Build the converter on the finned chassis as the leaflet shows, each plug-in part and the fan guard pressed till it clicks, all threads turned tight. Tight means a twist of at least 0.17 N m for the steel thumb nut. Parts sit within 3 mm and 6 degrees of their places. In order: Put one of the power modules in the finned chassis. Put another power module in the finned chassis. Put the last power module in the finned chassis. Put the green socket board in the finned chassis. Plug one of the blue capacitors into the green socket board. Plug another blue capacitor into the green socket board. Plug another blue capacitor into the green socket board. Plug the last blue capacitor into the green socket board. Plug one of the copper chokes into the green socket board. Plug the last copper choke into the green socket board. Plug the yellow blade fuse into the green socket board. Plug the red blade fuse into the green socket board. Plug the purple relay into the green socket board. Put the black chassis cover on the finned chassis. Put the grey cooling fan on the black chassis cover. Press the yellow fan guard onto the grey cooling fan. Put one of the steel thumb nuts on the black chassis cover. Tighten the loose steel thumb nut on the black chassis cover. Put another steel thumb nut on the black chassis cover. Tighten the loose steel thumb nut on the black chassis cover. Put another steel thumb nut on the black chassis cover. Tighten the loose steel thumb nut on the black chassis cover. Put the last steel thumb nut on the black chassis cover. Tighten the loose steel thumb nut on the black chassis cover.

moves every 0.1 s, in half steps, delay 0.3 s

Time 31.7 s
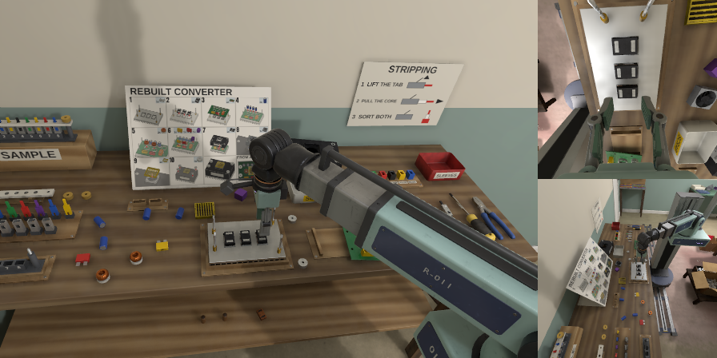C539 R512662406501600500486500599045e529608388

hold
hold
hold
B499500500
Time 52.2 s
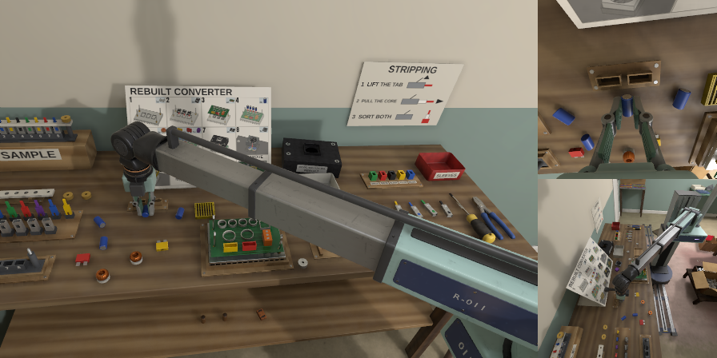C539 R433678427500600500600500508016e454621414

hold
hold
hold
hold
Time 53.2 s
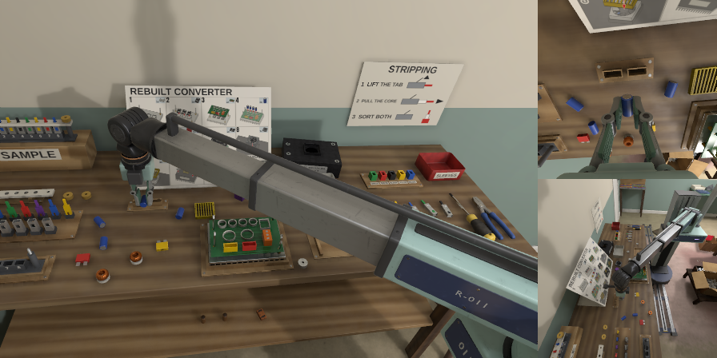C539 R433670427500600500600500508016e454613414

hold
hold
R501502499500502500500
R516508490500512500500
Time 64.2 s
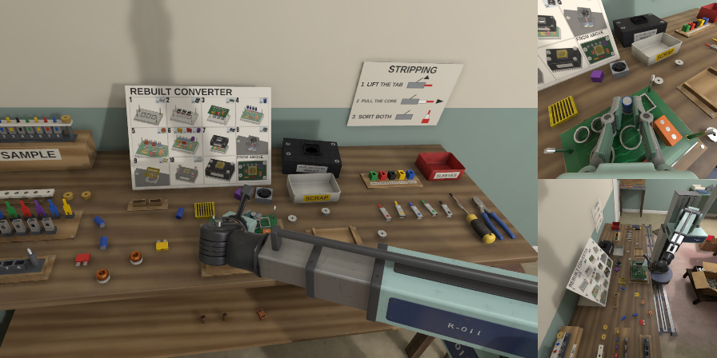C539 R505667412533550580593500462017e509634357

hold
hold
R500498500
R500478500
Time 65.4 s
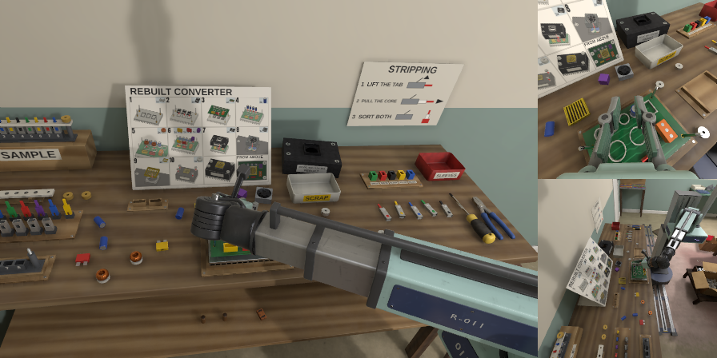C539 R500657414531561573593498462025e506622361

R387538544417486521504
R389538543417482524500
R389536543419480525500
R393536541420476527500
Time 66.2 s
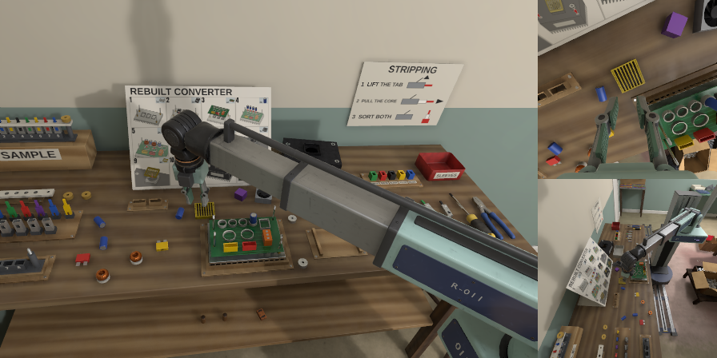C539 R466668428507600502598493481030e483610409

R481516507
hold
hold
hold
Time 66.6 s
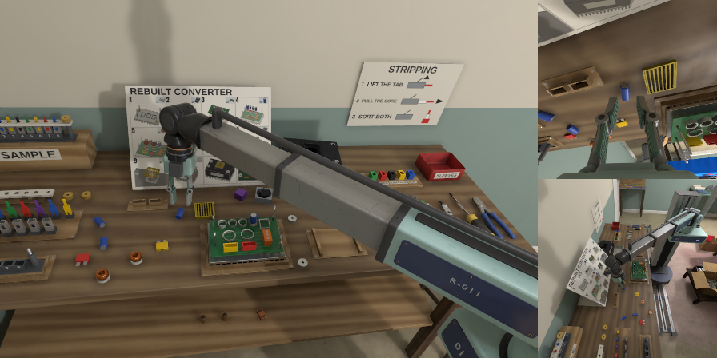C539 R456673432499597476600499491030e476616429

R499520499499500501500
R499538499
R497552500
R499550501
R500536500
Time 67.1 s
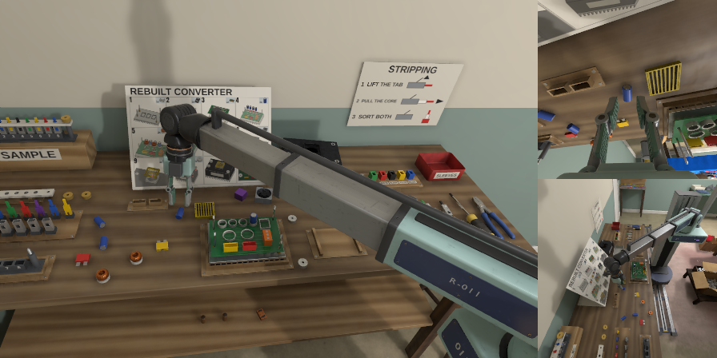C539 R456673432498597475600500492030e476617431

hold
hold
hold
R500500500500500500470
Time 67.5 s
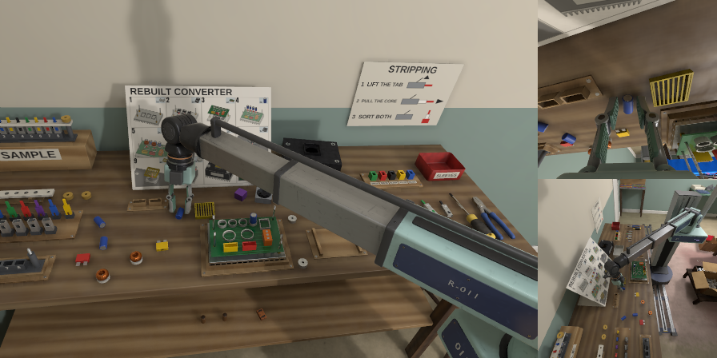C539 R455681432498597474600500492030e476624431

hold
hold
hold
hold
hold
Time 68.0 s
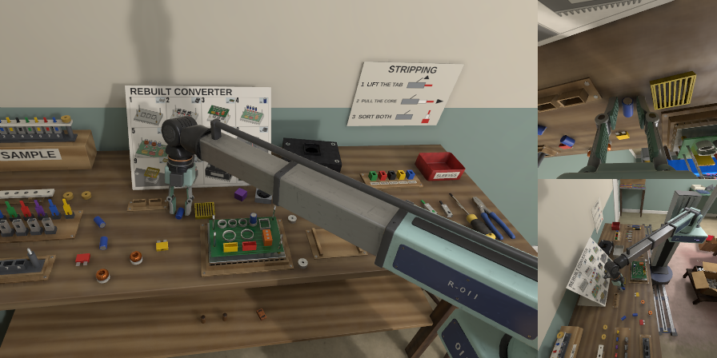C539 R455682432498597474600500492030e476625431

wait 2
R501482499497508500500
R506466497496518498500
R513458493489540497500
R520464489483560494500
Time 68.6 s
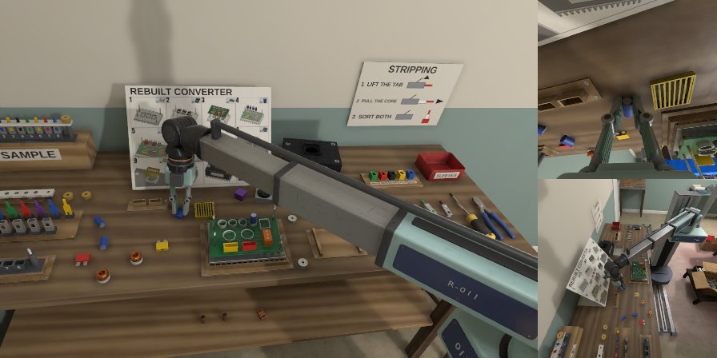C539 R455682432498597474600500492017e476625431

R523474486478574491500
R526480486473582487500
R527482485471584487500
R526482484468584484500
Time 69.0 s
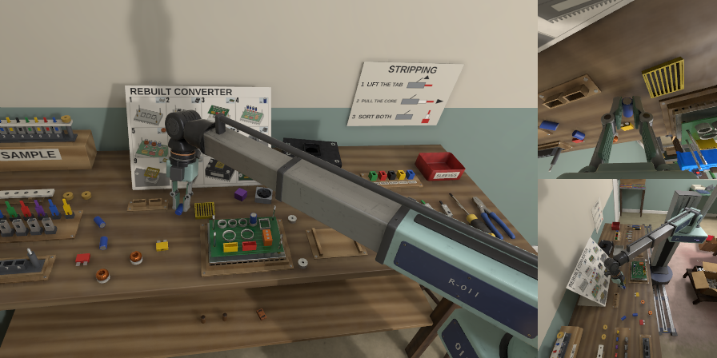C539 R457677431494595471597498475016e479621432

R526482484466582482500
R527482485464580479500
R527484485462580478500
R527484485460578475500
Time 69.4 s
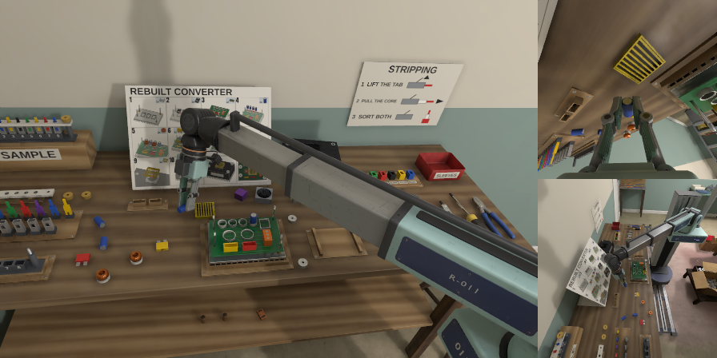C539 R460674429487592462580487442016e488620434

R527484485458576474500
R527482485455574471500
R526482484455572468500
R527482485454572466500
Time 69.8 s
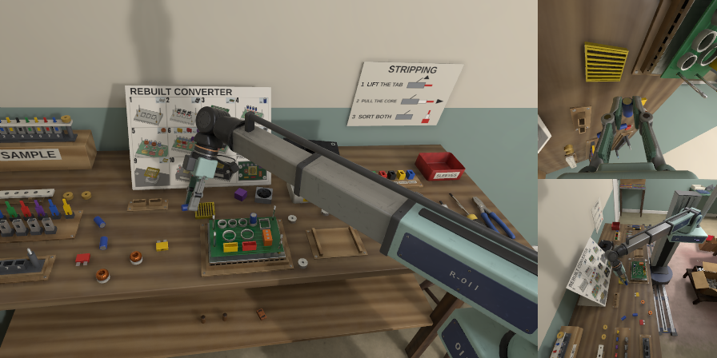C539 R465671426476585452541464416016e496621436

R527482485451570466500
R527482485450568465500
R527482485447566462500
R527482485446562461500
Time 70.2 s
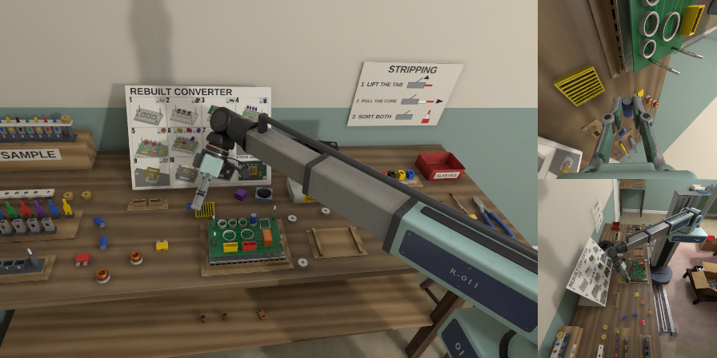C539 R469668424469577444500441419016e504623438

R526482484444560459500
R527482485444558459500
R527484485443556458500
R527484485442554456500
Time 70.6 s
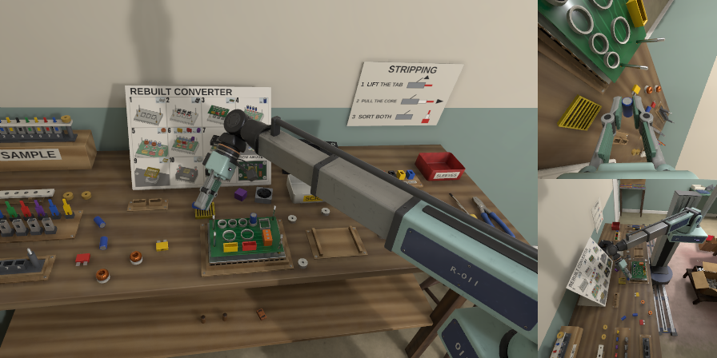C539 R473665422461567437461426446016e512625439

R526482486437550455500
R526482486436548453500
R527482488436546453500
R527482485435544452500
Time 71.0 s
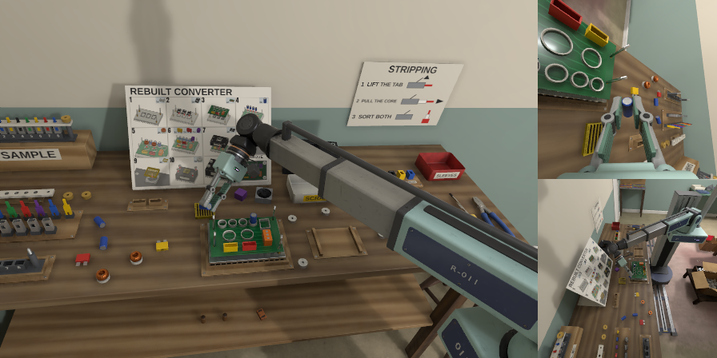C539 R478663419454556431433427485016e519628439

R527482485435540452500
R527484485433536450500
R526492486436532453500
R524506488442528456500
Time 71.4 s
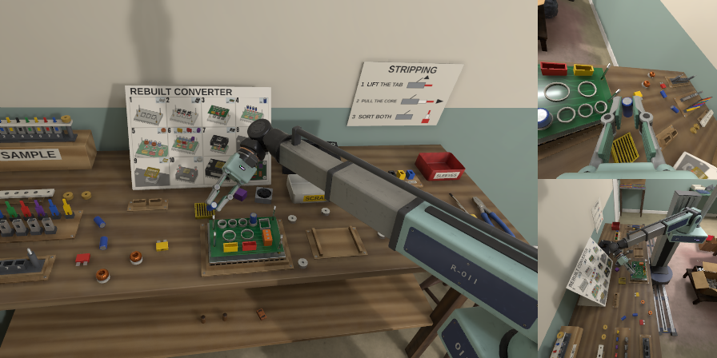C539 R482660417448544426419448527016e526632439

R519524491454520466500
R511538495469512477500
R506534497482506487500
hold
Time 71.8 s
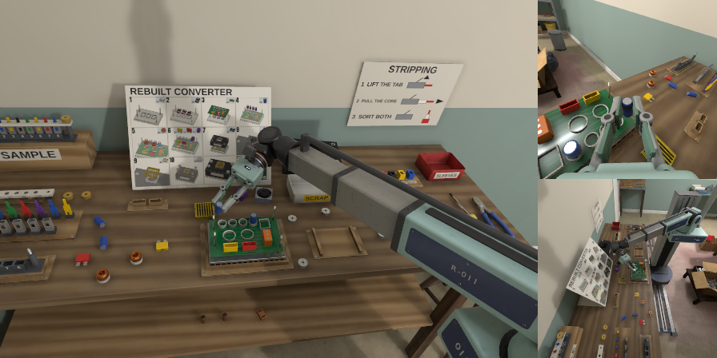C539 R486658415444531424417484554016e532636438

hold
hold
R500502500
hold
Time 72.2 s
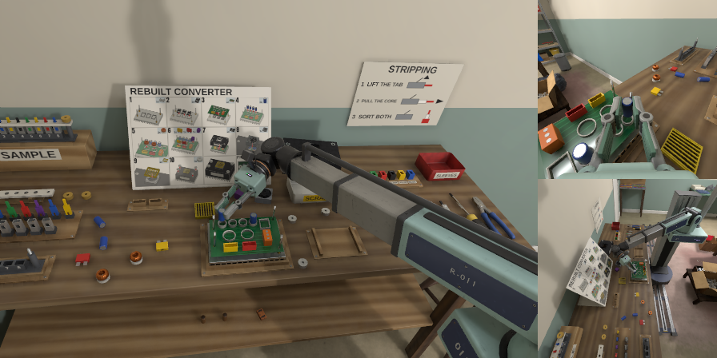C539 R487663414442526423420500560016e534643438

R500502500
R501510499501502501500
R503518500
R503522500
R503518500
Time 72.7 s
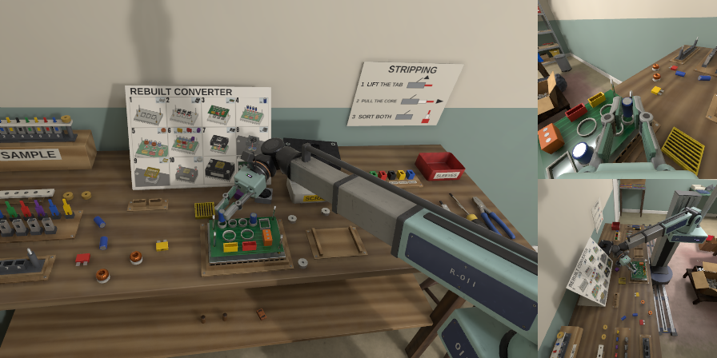C539 R487664414442526423420501560016e534644438

R500514500
R500512500
R500512500501500499500
R500514500
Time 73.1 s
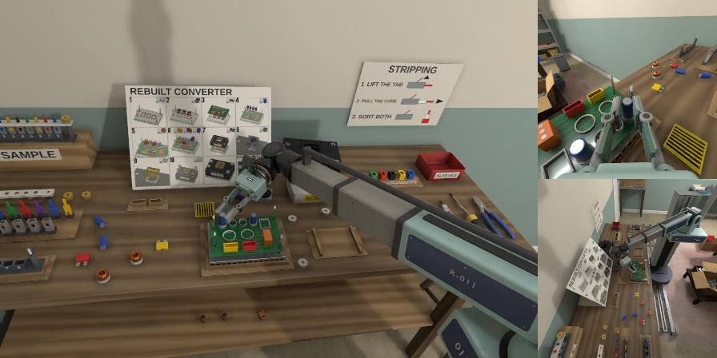C539 R488667414442526423420500561016e535646438

R500518500
R500516500
R500518500
R500518500
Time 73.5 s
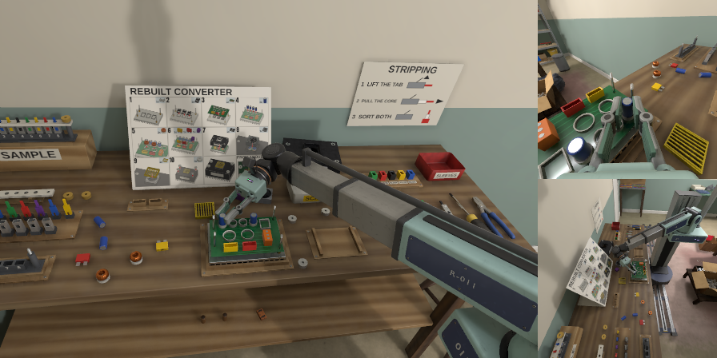C539 R488668414441526423420500561016e535647438

R500514500
hold
hold
R500506500
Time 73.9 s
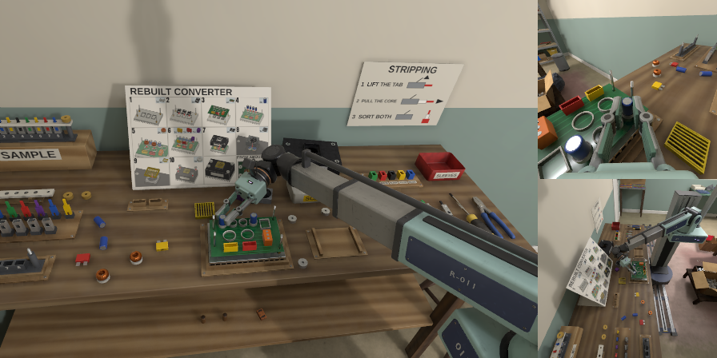C539 R488669414441526423420500561016e535648438

R500500500
R500496500
R500490500
hold
hold
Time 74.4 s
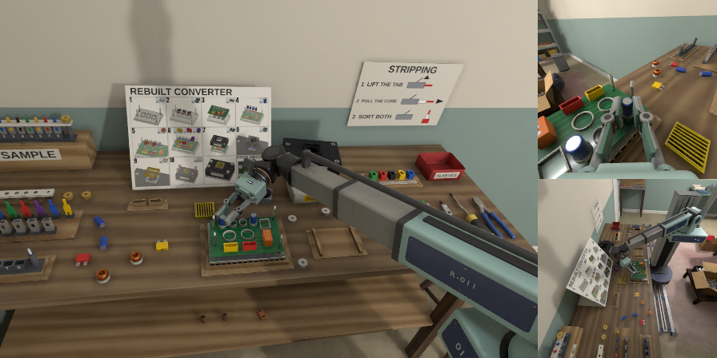C539 R488669414441525423420499561016e535648438

hold
hold
R500504500
R500508500500500500510
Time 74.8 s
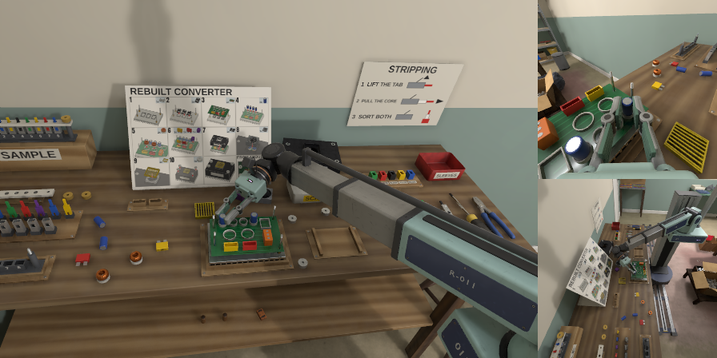C539 R488668414442527423420500561016e535647438

R500510500500500500507
hold
hold
R500498500
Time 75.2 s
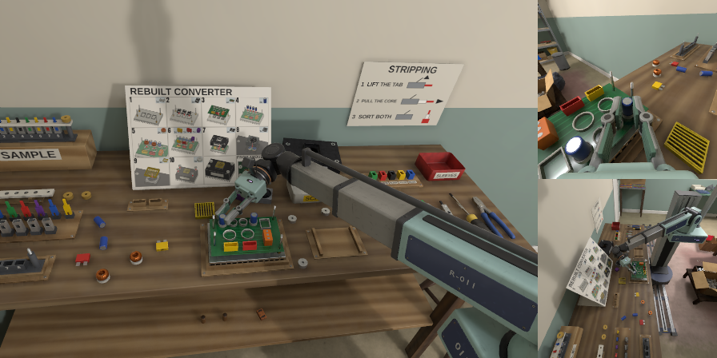C539 R488668414442527423420500560019e535647438

R500476500
R499448501
R493414501504500502500
R483396500513500502500
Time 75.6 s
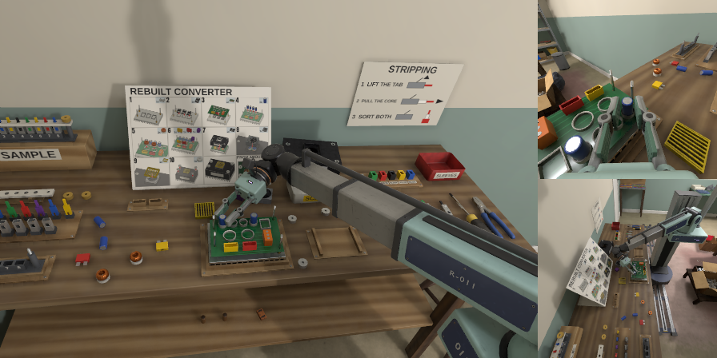C539 R488669414442527423420500560024e535648438

R455412499532500502500
R426444498552498503500
R402484499571494504500
R390510500582492505503
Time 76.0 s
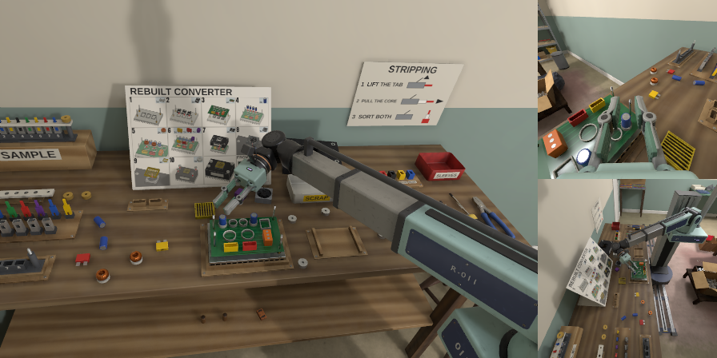C539 R486656414442529424420497560024e534638437

R387526500588488505500
R385532502590484505500
R387534500589480503500
R388532502589476503500
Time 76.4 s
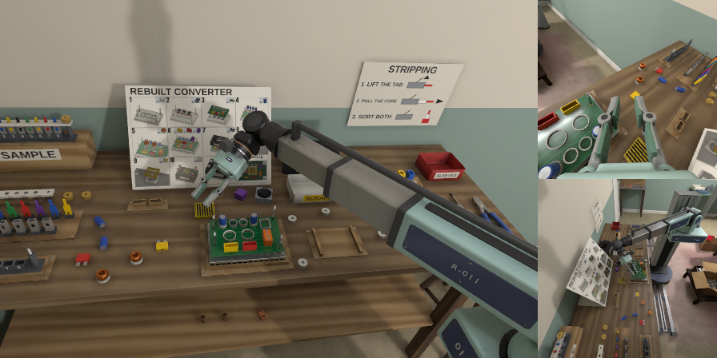C539 R472653414443554438419475553024e523622432

R390530503588474502500
R391530502588470502500
R391530502586468500503
R394530502586466498500
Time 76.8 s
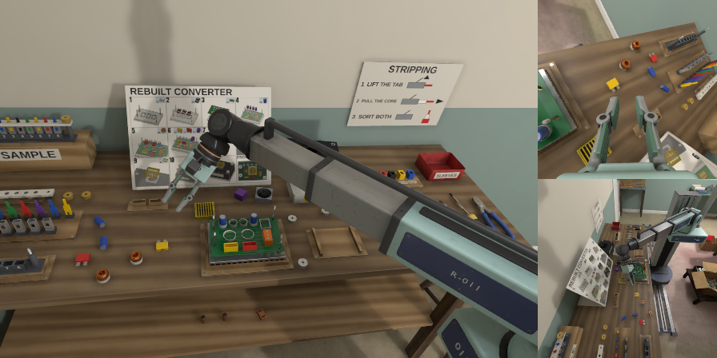C539 R456658414447575460416456530027e505614420

R394528502584464495500
R395528501584462492500
R395526501582460491500
R398526501581460489500
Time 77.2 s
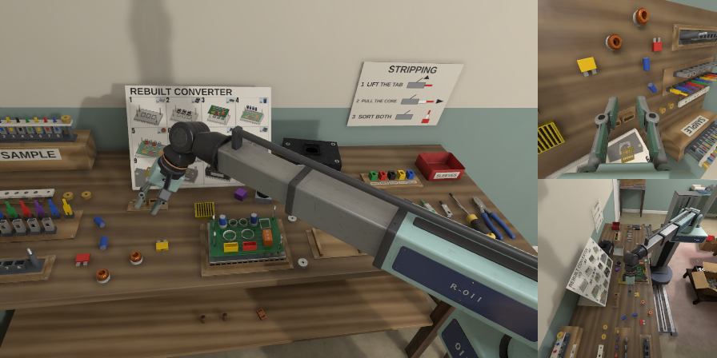C539 R437663415451587493414451488030e488613406

R398526501581460486500
R402528499578460486500
R417530500568464487500
R435532499553472488500
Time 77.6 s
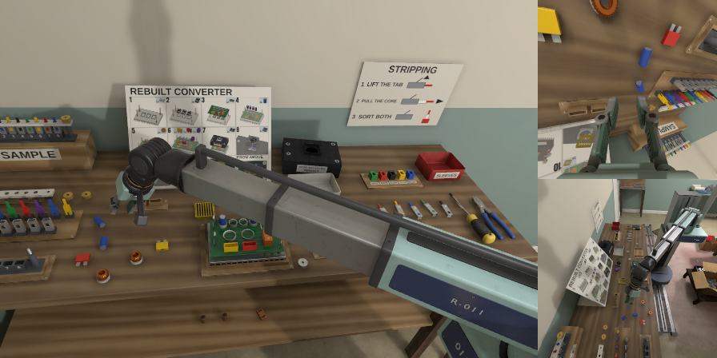C539 R421667415454586522418469452030e471616393

R460524499534482492500
hold
hold
hold
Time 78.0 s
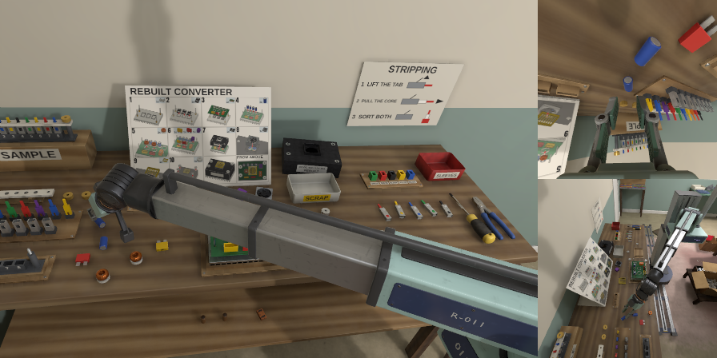C539 R408672415454578543428496431030e458624382

R500502500
hold
R500504500
R501520501497504500500
R503538503
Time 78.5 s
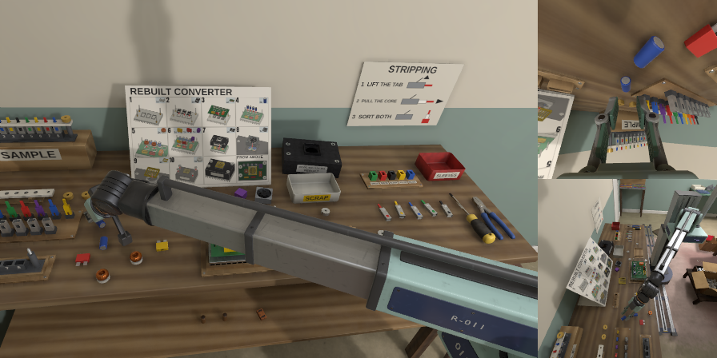C539 R407673415454576545430500429030e456627380

R503550503499504499500
R503550503
R501534501500502500500
R500520500
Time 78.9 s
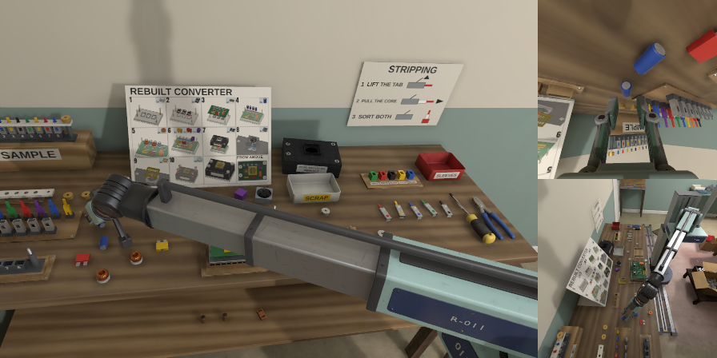C539 R407675415454577545429499430030e456629380

hold
hold
hold
R500500500500500500470
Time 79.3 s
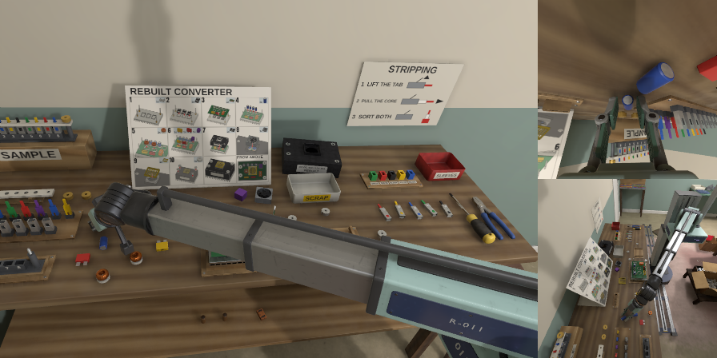C539 R407681416455577546428499430030e456634380

hold
hold
hold
hold
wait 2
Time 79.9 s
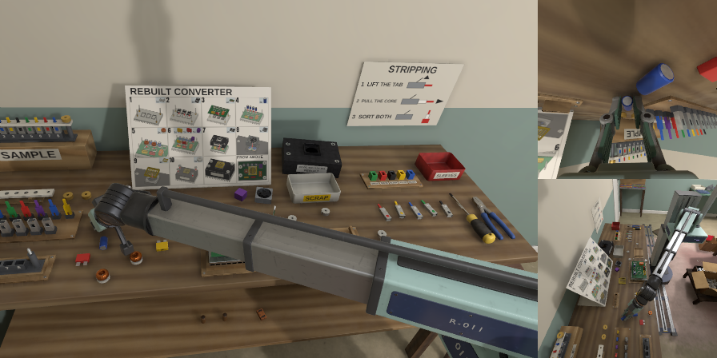C539 R407682416455577546428499430019e456635380

hold
R506478500496502501500
R517458500489508503500
R547446500473520509500
R579448499456532515500
R603454498440542518500
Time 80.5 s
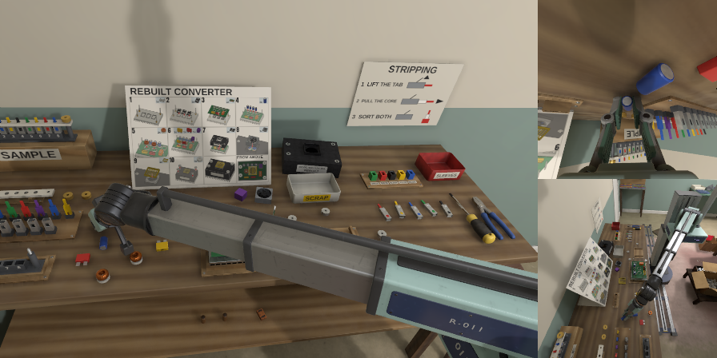C539 R407681416455577546428499431017e456634380

R616456500433548520500
R617456498430550517500
R619454500429550515500
R620454498428550514500
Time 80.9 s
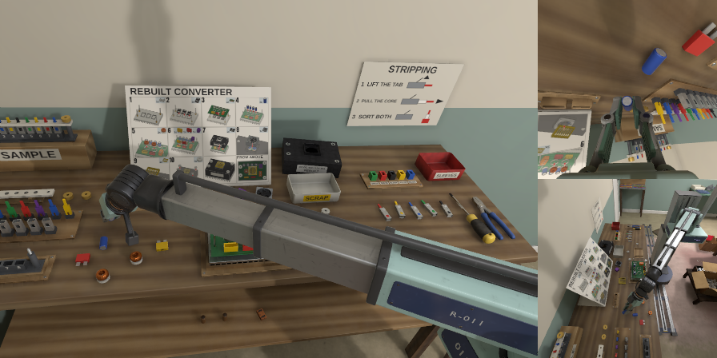C539 R415674415456581539421486440017e465624384

R620454498429550513500
R620454498428550511500
R620454498428548508500
R622452500426548507500
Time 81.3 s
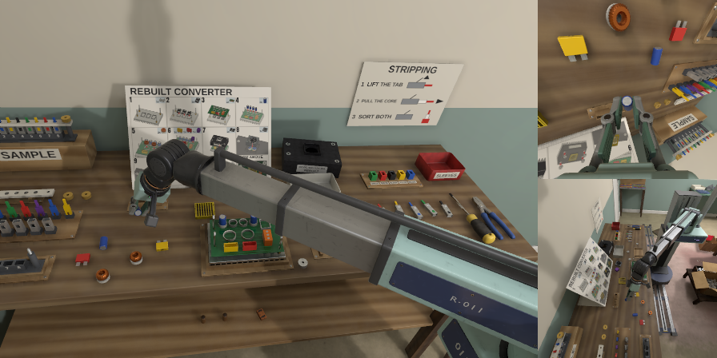C539 R435666415455588516412459478017e483615393

R624452500426546504500
R624452500425546503500
R626452499424544501500
R626450499422542500500
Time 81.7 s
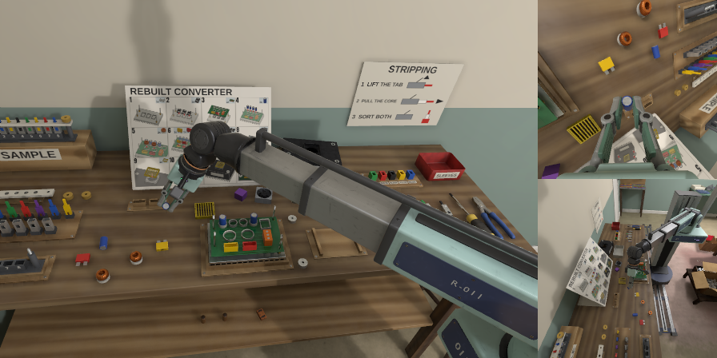C539 R452660415452588497413453514017e502609403

R626452499422540497500
R622466500425538497500
R613490500432532496500
R583536500449524496500
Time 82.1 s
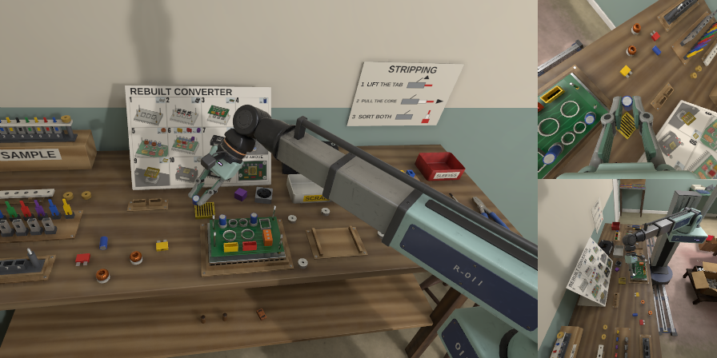C539 R474651415446580473424468557017e522607413

R552576500468514498500
R525592501
R511584500
R504554499
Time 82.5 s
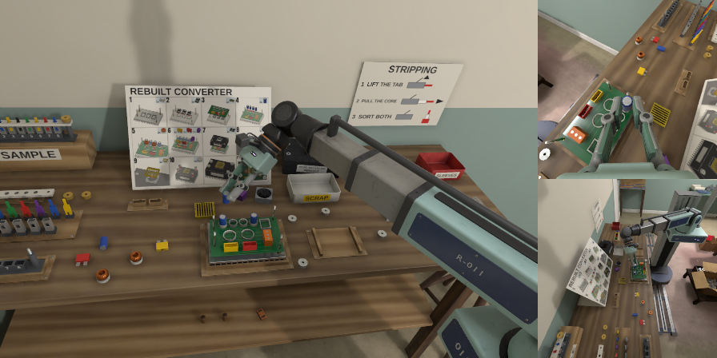C539 R490648415441568457435492576017e541610420

R500528500
R500512500
hold
hold
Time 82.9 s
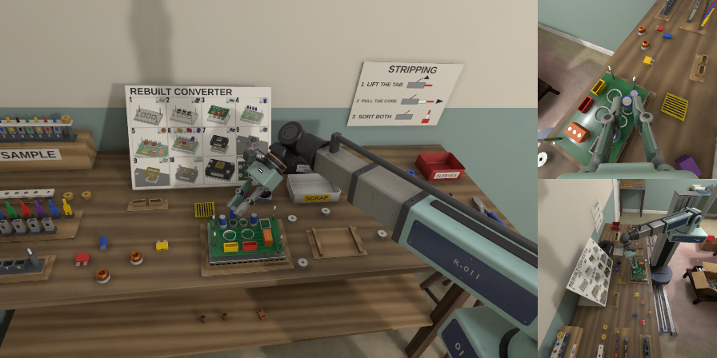C539 R495661415439564453439500579017e544623421

hold
R500508500
R500518500
R500520500
R500518500
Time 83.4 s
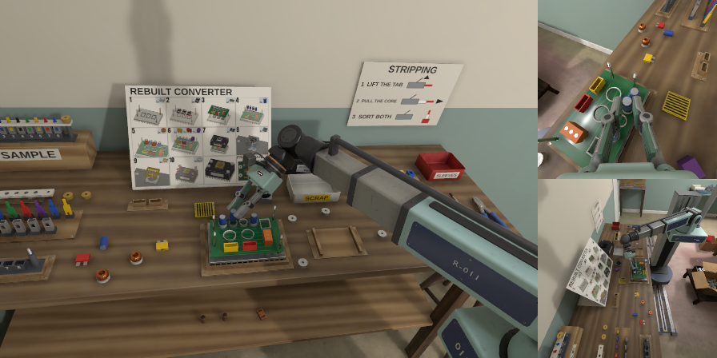C539 R495663415440564453439500579017e544624421

R500512500
R500512500
R500512500
R500514500
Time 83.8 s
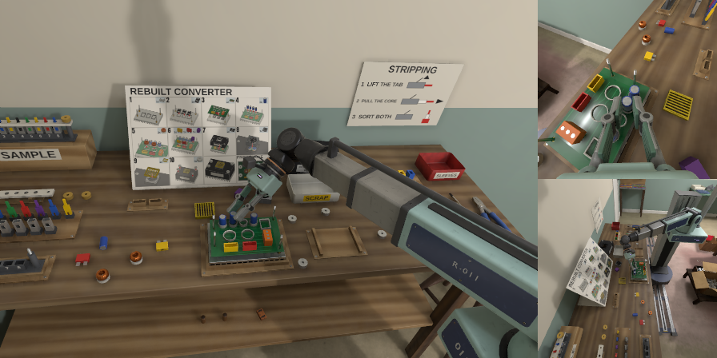C539 R495665415440564453439500579017e544626421

R500516500
R500516500
R500518500
R500518500
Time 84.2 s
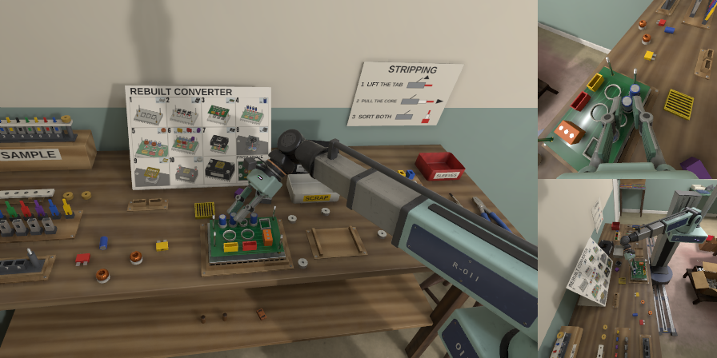C539 R495666415439564453439500579017e544627422

R499514499
R499512499
hold
hold
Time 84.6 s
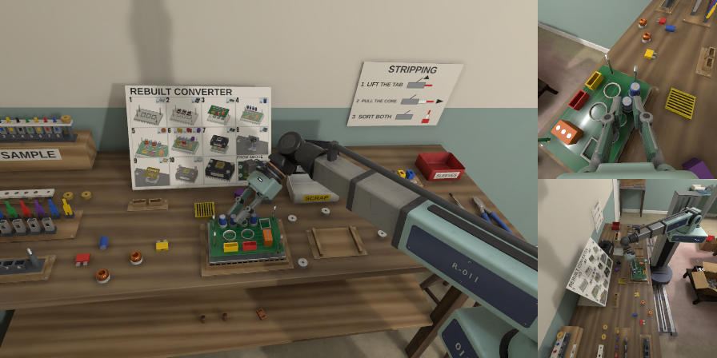C539 R495668415439563453439500579017e544628422

R499506499
R499500499
R499494499
R499488499
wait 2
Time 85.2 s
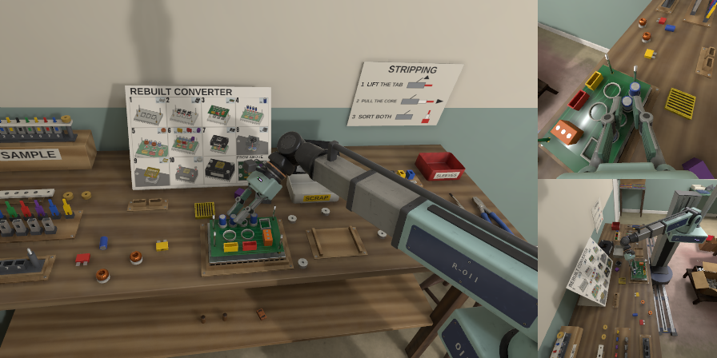C539 R495668415439564453439500579017e544628422

hold
hold
R501504501
R501510501500500500510
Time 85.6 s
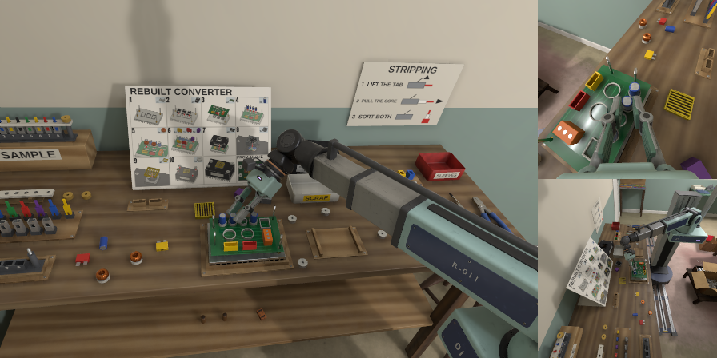C539 R495667414440564453439500579017e544627421

R500510500500500500506
R500506500
hold
R500496500
R499476499
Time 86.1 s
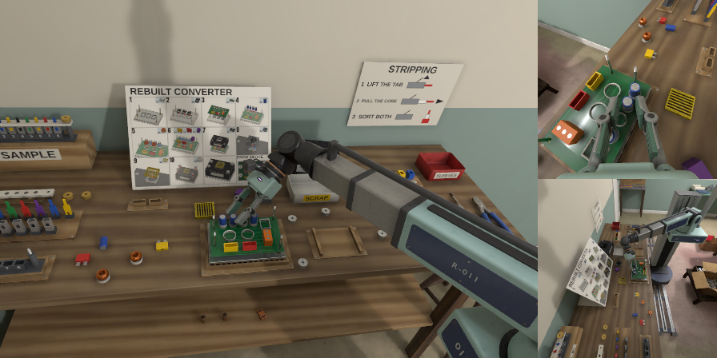C539 R495668415440564453439500579027e544628421

R493450498503500500500
R479422495513496496500
R458410491526490492500
R428424483543482487500
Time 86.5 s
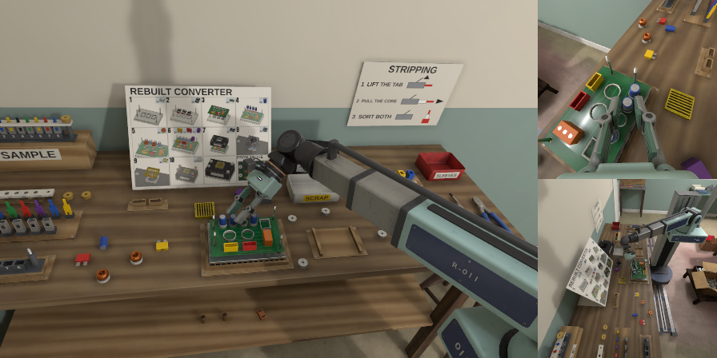C539 R495667415440564453439500579023e544627421

R400452477558476480503
R379488472570470477500
R369514470577468476504
R366530470578464478500
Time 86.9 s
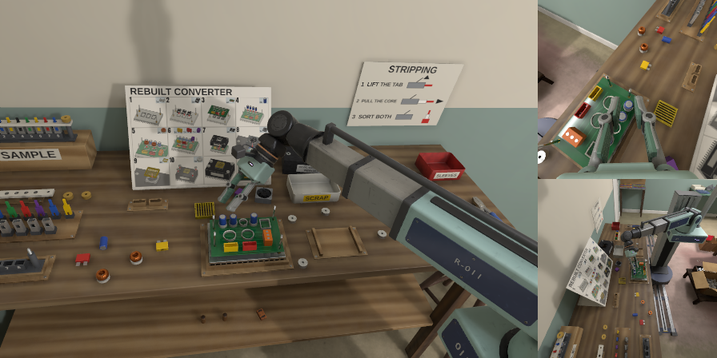C539 R490655413444571458435494576023e538614418

R366536470580462476500
R366538470580460476500
R366538470578460475500
R368536472578460475503
